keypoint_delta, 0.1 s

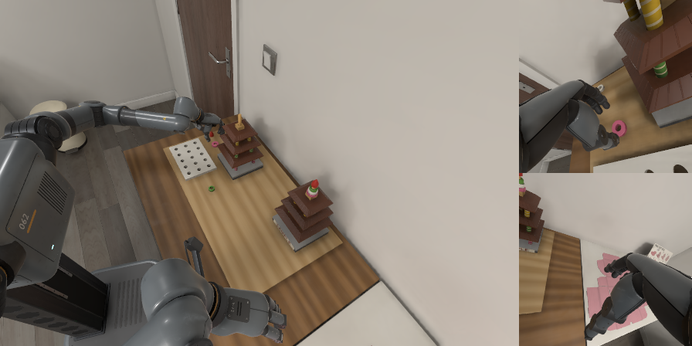R 7 570 104, 0 100 -1, 100 0 -6, 96, tips 17 -13 122, 29 106 123, 6 107 125, -18 107 121. L -163 795 867, 1 100 2, -73 2 -68, 49, tips 17 -14 124, 26 -79 124, 6 -79 124, -13 -40 66. Base. Camera 1664, 4 77 64, 100 -5 0

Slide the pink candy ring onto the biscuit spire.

R500500500 L500517500504500503497500497t500500500i500499500m500499500r500500500 B500500500
